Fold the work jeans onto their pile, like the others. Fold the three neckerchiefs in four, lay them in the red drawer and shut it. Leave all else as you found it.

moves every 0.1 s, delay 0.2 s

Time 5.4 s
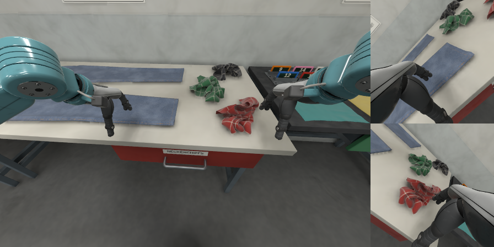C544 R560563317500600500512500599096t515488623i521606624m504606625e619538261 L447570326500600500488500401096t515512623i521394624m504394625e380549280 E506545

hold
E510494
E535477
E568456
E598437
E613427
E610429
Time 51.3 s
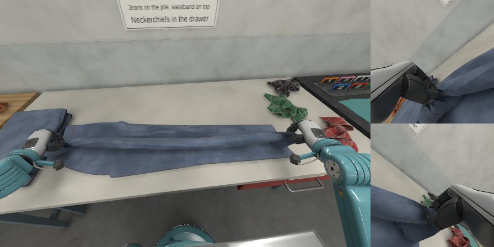C547 R601600325513587547523451584000t516542623i519557625m505556625e593605218 L377607323482587546533549419000t518456623i517444625m504447624e367563214 E494548

R498478514496500501500e529483530 L499491508498500500500
R499478515497500501500e530478530 L499490508
R499478516497500501500 L499490508498500499500
R499478518496500501500 L498489509498500499500
R499479520496500501500 L498489510498500499500
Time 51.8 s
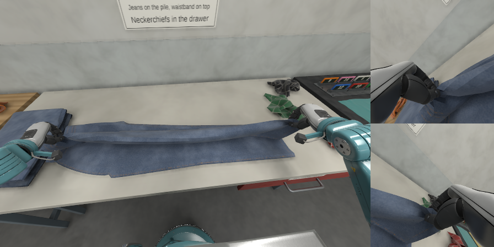C547 R600588333511591541524458587000t516542623i519556625m505556625e611594235 L377602327482589543534546418000t518456623i517444625m504447624e365559220 E494548

R499480521497500501500e517474532 L498490510498500499500
R499482521497500501500e519469528 L499490509498500499500
R499485521496500501500 L499491509498500499500
R499489523496500501500 L499492509498500499500
R498492527497500501500 L499493509497500499500
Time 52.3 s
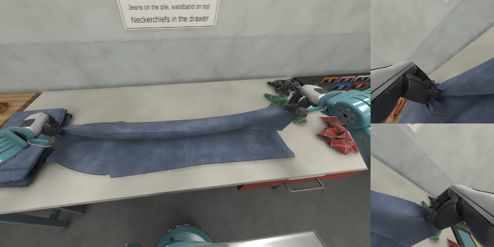C547 R599579342510593535525464590000t516542623i519556625m505556625e618584248 L376597332484590539535543416000t518456623i517444625m504447624e365559223 E494548

R498494530497500501500 L499494508497500499500
R497496531496500501500e490493533 L498494508497500499500
R497497530496500501500e490491530 L499495508497500499500
R497499522497500501500e495489521 L499496506497500499500
R500501513498500501500e499490511 L500498503498500499500
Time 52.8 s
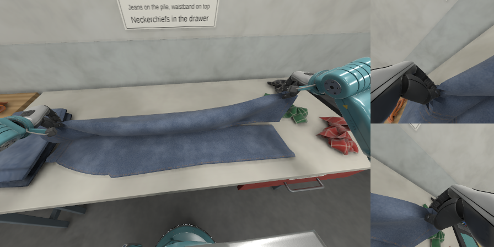C547 R598576357508596528525471592000t516542623i519556625m505556625e618576264 L376594336485593534535537414000t518456623i517444625m504447624e366562229 E494548

R501509506 L499500500
R501515502 L499501500
R500518500500500500500 L499503500
R500516500 L500503500
R500510500
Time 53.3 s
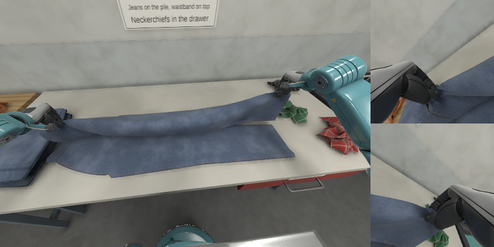C547 R597581362507597525526474593000t516542623i519556625m505556625e617574268 L376594337486594532536535413000t518456623i517444625m504447624e367563231 E494548

hold
hold
hold
hold
hold
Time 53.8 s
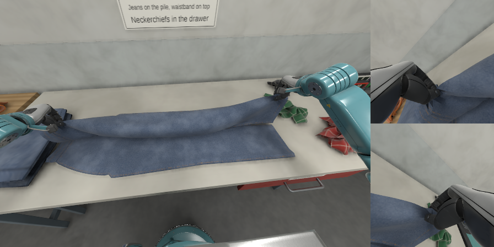C547 R597584362507597525526474593000t516542623i519556625m505556625e617575267 L376594337486594532536535413000t518456623i517444625m504447624e367564231 E494548

hold
hold
hold
hold
hold
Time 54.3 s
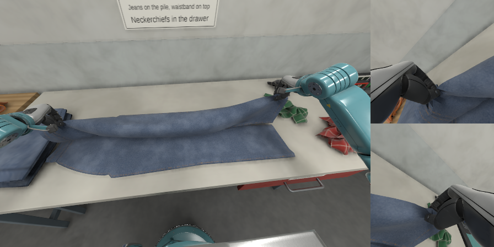C547 R597584362507597525526474593000t516542623i519556625m505556625e617575267 L376594337486594532536535413000t518456623i517444625m504447624e367564231 E494548

hold
hold
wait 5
R500507497 L500502497
R501514494501501500500 L500504494501500500500
R501518488502501499500 L500507491502500500500
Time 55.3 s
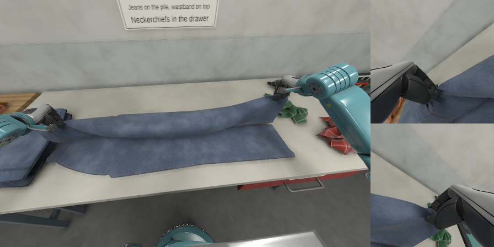C547 R597584362507597525526474593000t516542623i519556625m505556625e617575266 L376595337486594532536535413000t518456623i517444625m504447624e367563231 E494548

R502517483504500499500e507507475 L500509489502500501500
R503515476504500499500e509505469 L500511487502500501500
R504513472504500499500e510502466 L501511486503500501500
R503512471503500499500e509502465 L501512486503500501500
R502514472503500499500 L501512487503500501500
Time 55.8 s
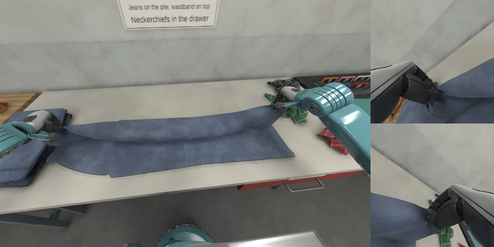C547 R598592355508595529526470592000t516542623i519556625m505556625e620578256 L376599333486593535535538414000t518456623i517444625m504447624e366560226 E494548

R503516475503499499500 L501512488502500501500e498491491
R503517476503499499500 L501511489502500501500e499493494
R502516478502499499500 L501510490e499495493
R501514481502499499500e478530471 L501510491501500501500e500499494
R501514482502499499500e452555472 L500510491502500501500
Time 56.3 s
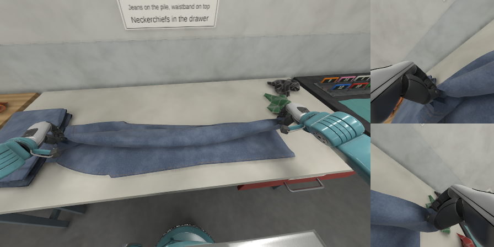C547 R599601340509593536524463590000t516542623i519556625m505556625e621581235 L377605326484590540534543416000t518456623i517444625m504447624e365556220 E494548

R501517480502498500500e443554470 L500511491
R502519478502498499500e458531468 L500512490501499501500
R502520477502499499500e476511465 L501513490501499501500
R502520478502499499500e485502466 L501514490501500500500
R502518480502498500500e489498470 L501513492501500500500
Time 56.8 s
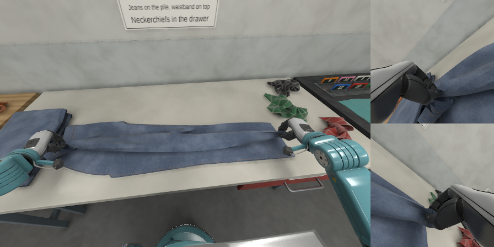C547 R600608330509591539521460589000t516542623i519557625m505556625e603600223 L377610322483589542534545417000t518456623i517444625m504447624e365557217 E494548

R502516483e491497475 L501512493
R501513487501499500500e493496481 L501510495
R501509491 L500507496
L500504498
hold
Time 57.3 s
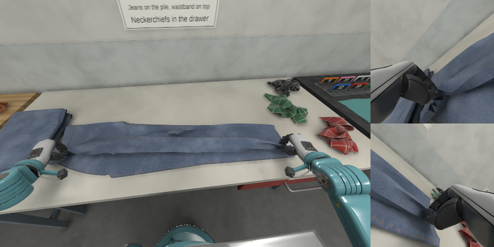C547 R600617321508590542519457588000t516542623i519557625m505556625e596599208 L377617318483589543534546418000t518456623i517444625m504447624e367562212 E494548

R500500500
hold
L500499500501500500500
Rt502519492i501485494m500493497 Lt500480491i503516494m500504498
R500501500t500506498i501493498m500498499 Lt499494497i503508497m500499500
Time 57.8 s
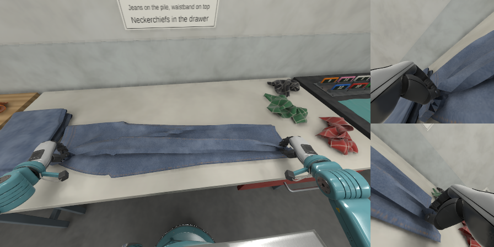C547 R601618320508590543519457588000t516542623i519557625m505556625e596599207 L377618317483589543534546418000t518456623i517444625m504447624e368563212 E494548

R500501499t499494501i501502500m500504500 L500501500t497508501i503498500m500493502
Rt498491501i500504500m500505500 L500501499t496510501i502496500m500491502
Rt498491502 Lt496510501i502496500
Rt499495501
Lt499502500
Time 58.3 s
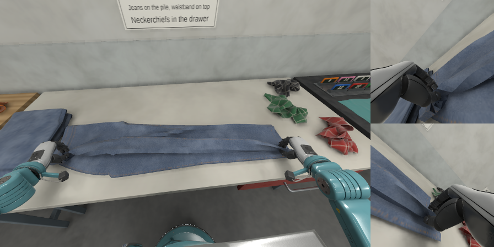C547 R601618320509590543519457588008t516536624i521559625m504560625e596599206 L377618317483588543534547419008t516464624i520441625m504441625e368564211 E494548

Rt500499500i500502500m500502500 Lt500502500i500498500m500498500
Rt500497500i500504500m500503500 Lt500503500i500496500m500497500
R500500499
hold
Rt500498500m500502500 Lt500502500i500498500m500498500
Rt500496500i500503500m500504500 L500501499t500504500i500497500m500496500
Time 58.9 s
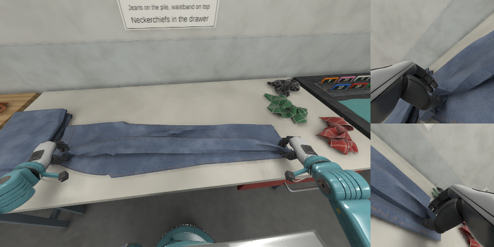C547 R601618319509590543519457588019t515530624i521564625m504564625e596598206 L377618317483588543534547419019t515470624i521436625m504436625e368564211 E494548

Ri500503500
R500500499
Lt500502500i500498500m500498500
Rt500496500i500504500m500503500 Lt500503500i500496500m500497500
Lm500497500
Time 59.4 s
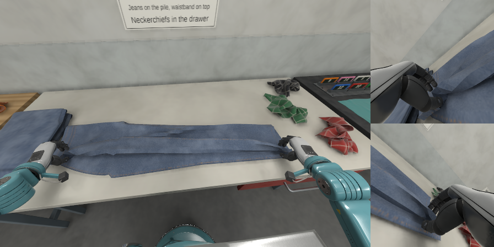C547 R601618319509590543519457588026t515526624i521567625m504567625e596598206 L377618317483588543534547419026t515474624i522433625m504433625e368564211 E494548

hold
Rm500502500 Lt500502500m500498500
Rt501498500i500502500m500502500 Lt500503500i500498500m500498500
hold
R500500499t500499500
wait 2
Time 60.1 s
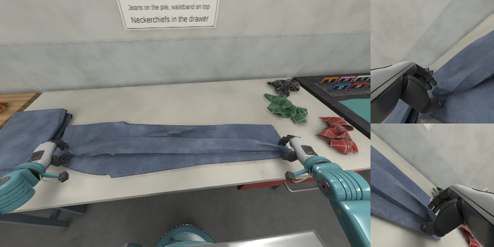C547 R601618319508590543519457588035t515522624i521572625m504572625e596598206 L377618317483588543534547419036t515479624i522428625m504428625e368564211 E494548

hold
R500491496497500500500t500497500i500502500m500503500 L500492494497501499500t501502500i500498500m500498500
R500481492494499501500 L501483490493503498500t501503500i500497500m500497500
R498477493491499501500t500496500i500504500m500504500 L505478493491504497500t500504500i500496500m500496500
R495478497490499501500i500502500 L508478498491505497500
R486480502492498501500t500497500i500502500m500502500 L512480502491505498500t500502500m500498500
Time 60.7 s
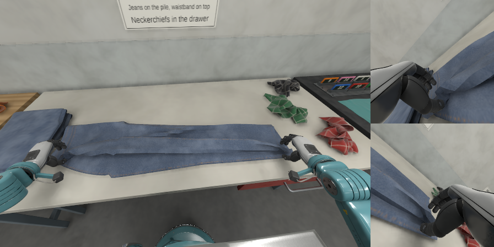C547 R601614317508592539519460590039t515520624i521574625m504574625e599596206 L377615314484590540533543416039t515480624i522426625m504426625e366557211 E494548

R477482504493497501500i500502500m500502500 L516483505492505498500t500502500i499498500m500498500
R469486508493497501500 L519485507492504498500
R476491508495498501500 L520487508493504498500
R489496504 L513492506
R498499500499500501500 L505497502498501499500
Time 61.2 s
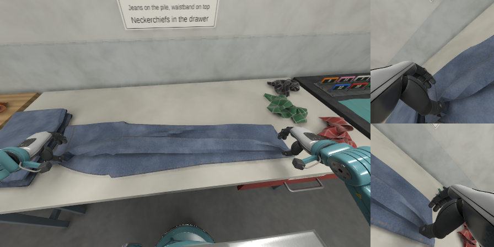C547 R590604318505597525515475596047t515516624i521578625m504578625e610593222 L386604315492596525527526407047t515484624i521422625m504422625e363546218 E494548

hold
hold
L500500500
R500500501 L500500500
R500500502 L500500502 B499500500
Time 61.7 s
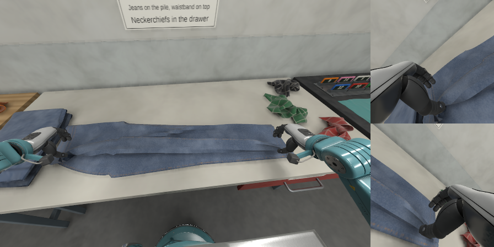C547 R589604318504597523516476596047t515516624i521578625m504578625e611593223 L388603316493597522526523406047t515484624i521422625m504422625e363545220 E494548

R500500504 L500500504 B497501500
R500500505e499503506 L501500505 B495501500
R500500507 L501500506 B493501500
R501500509 L501500508 B491502500
R502500510 L501499510 B490502499
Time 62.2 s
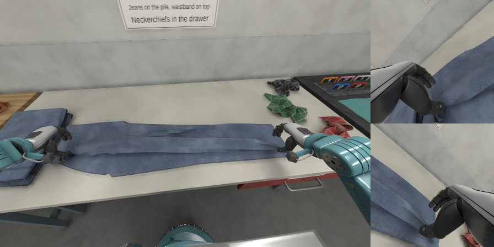C547 R589604320504597523515476596047t515516624i521578625m504578625e611593225 L388603317493597522526523406047t515484624i521422625m504422625e363543221 E494548

R501500511 L500500511 B489502499
R501500513 L501500512 B488503500
R501500514 L502500513 B487503500
R501499514 L501500514 B486503500
R501500515e499501515 L501500515 B485503499
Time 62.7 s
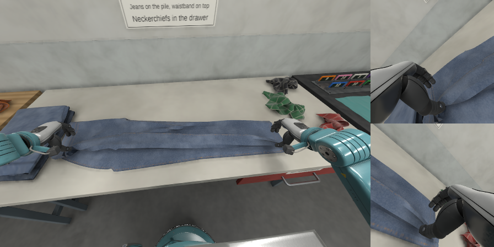C547 R589604325504597523515477596047t515516624i521578625m504578625e612593230 L389603323493597522526523406047t515484624i521422625m504422625e363538229 E494548

R502500517e499501515 L501500516 B485503499
R501500517e499500515 L501500516e504494518 B485503499
R501500517e500499515 L502499516 B484504500
R502500517e500499515 L502500516 B484504500
R502499516e499499514 L501499516 B484503500
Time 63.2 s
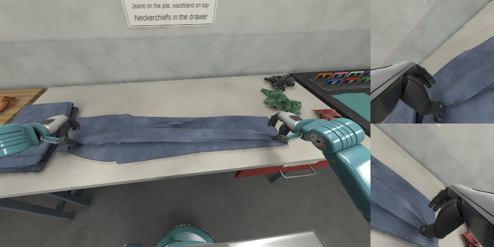C547 R590604335504597523516477596047t515516624i521578625m504578625e612592239 L390603331493597522526523406047t515484624i521422625m504422625e365532240 E494548

R501500516 L501500516 B485503499
R501500516 L502500515 B485503499
R501500515 L501500514 B486503499
R501500514 L501500513501499500500 B487503500
R502500513 L501500512 B488503500
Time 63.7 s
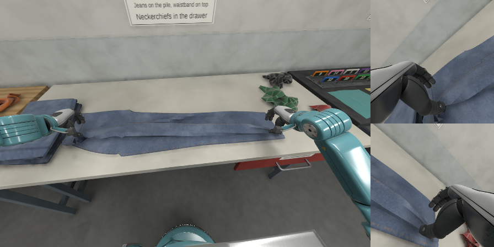C547 R591604342504597523515477596047t515516624i521578625m504578625e612592246 L390603339493597522526523406047t515484624i521422625m504422625e367529248 E494548

R501500512 L501500511 B489502500
R501499510 L501499510 B490502500
R501500508 L501500509 B492502500
R500500507 L501500507 B493501499
R500500506e497502504 L500500505 B495501499
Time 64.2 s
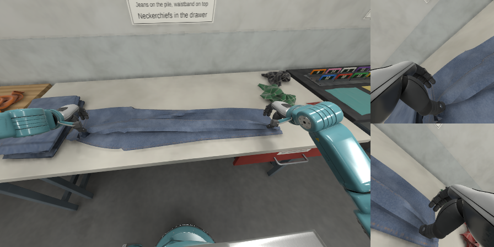C547 R592604349504597523516477596047t515516624i521578625m504578625e611591252 L391603346493597523527524407047t515484624i521422625m504422625e370527255 E494548

R501500504e497502503 L501500503 B497501500
Re499501501 L500500502
hold
hold
hold
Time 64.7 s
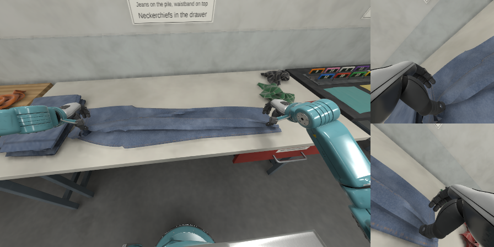C547 R592604351504597523515476596047t515516624i521578625m504578625e610591254 L391603348493597523526524407047t515484624i521422625m504422625e371527257 E494548

hold
R490500503499499500500e502495507 L507500504499501500500e506493509
R479500505497497500500t500499500e504490515 L516500508497503499500e512486518
R469500508495495500500e503486523 L524500512495505499500
R464500509494495501500i500501500m500501500e496489528 L527500514494505499500t500501500m500499500
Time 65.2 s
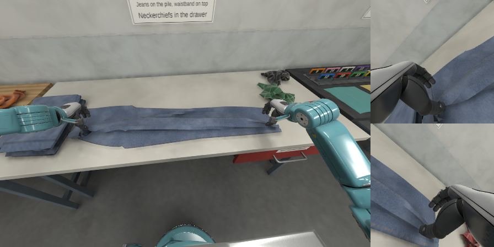C547 R589604352504597522514477596047t515516624i521578625m504578625e611589257 L393603349493597522525523406047t515484624i521422625m504422625e374524260 E494548

R461499510494495501500e492490530 L529500515494506499500
R460500510494494501500t500499500e487494530 L529500515494506498500i500499500
R461500510494494501500e483496529 L529500515494506498500t500501500
R461500510494494501500e483494529 L529501514494505498500
R462501510495495501500e481495526 L528503514495505499500
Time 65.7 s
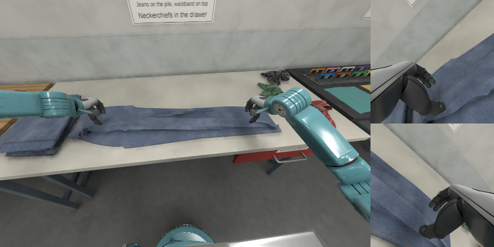C547 R570604357501599512505488599049t515515624i521579625m504579625e606585272 L408603355498599512516512402049t515485624i521421625m504421625e385518273 E494548

R463504510496495500500e481495524 L527505514496504499500e517507518
R463509510497495500500e481496521 L527509514497504499500e515513517
R464513510497495500500 L526515513497503500500e513519516
R467516510497495500500e479501515 L524516511498503500500e508526514
R472516508498496500500e485497513 L516512507e502522507
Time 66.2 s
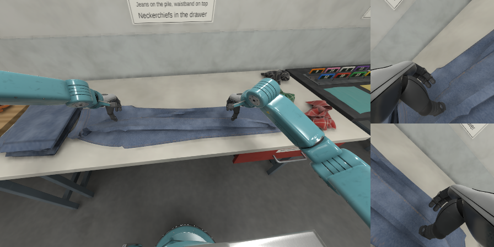C547 R550607362500600504496496600049t515515624i521579625m504579625e596583285 L423606362500600504508504400049t515485624i521421625m504421625e395521283 E494548

R483510504e494496508 Le500511502
L501500501500500500500
R500500500
L500500500
hold
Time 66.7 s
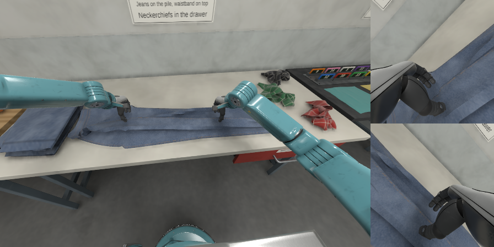C547 R541612365501600501492499600049t515515624i521579625m504579625e592581288 L428610364500600502507502400049t515485624i521421625m504421625e396527285 E494548

L499493498
L499479494499501500500
L499469491
L499466490499501500500
L499474492499501500500
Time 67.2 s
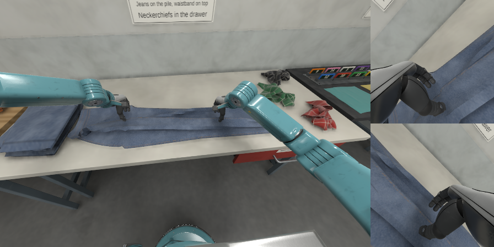C547 R541612365500600501492499600049t515515624i521579625m504579625e592582288 L428604363500600501506501400049t515485624i521421625m504421625e394522282 E494548

L499487497
hold
L500500500
hold
hold
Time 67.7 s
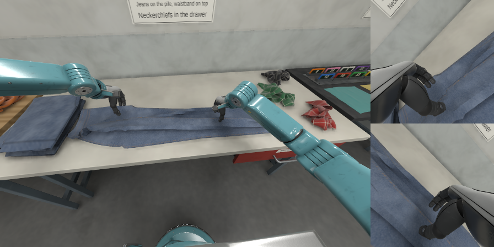C547 R541612365500600501492499600049t515515624i521579625m504579625e592582288 L427596360500600500505500400049t515485624i521421625m504421625e392518280 E494548

L498499500
L493498499500498499500
L486495497500496498500
L479493495500494496500
L472490493501491495500e486494484
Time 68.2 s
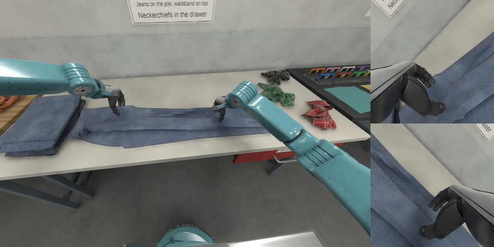C547 R541612365500600501492499600049t515515624i521579625m504579625e592582288 L426595360501600500507500400049t515485624i521421625m504421625e390518278 E494548

L466489490501489494500e484491479
L462487487501488492500e481493475
L459487483501486490500e478496470
L458487480501484488500e477497465
L459489476501482485500e477499461
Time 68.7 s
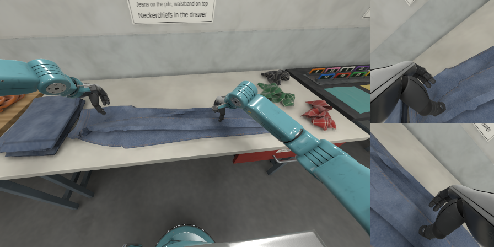C547 R541612365500600501492499600049t515515624i521579625m504579625e592582288 L411590356510599502522500402049t515485624i521421625m504421625e383515270 E494548

L462491472502481481500e477503457
L466494470503481478500e477510454
L474498470503481475500e479517454
L484502471504482472500e481525453
L494504473504483469500e484533455
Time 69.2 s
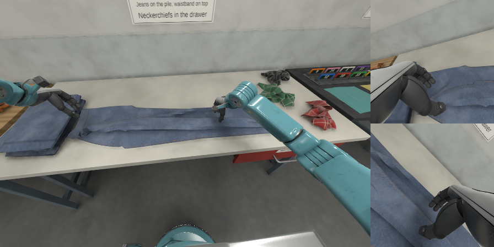C547 R541612365500600501492499600049t515515624i521579625m504579625e592582288 L392585344537592513551492414049t515485624i521421625m504421625e371516248 E494548

L501506477505485469500e489539460
L504508483506489473500e493546466
L500512490506495483500e497549475
Re499501501 L493517496505500497500e501548485
L490522502505504508500e504548495
